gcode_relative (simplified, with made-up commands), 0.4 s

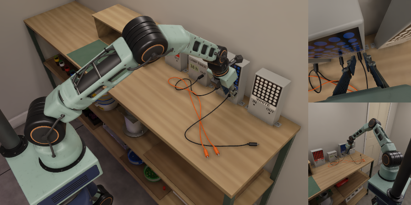R 719 -120 77, 43 0 -90, 0 -100 0, 30. Base. Camera -42 -630 876, 42 59 -69, 76 -64 -8

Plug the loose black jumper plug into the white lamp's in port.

G91 G1 X-4.5 Y0.2 Z7.0
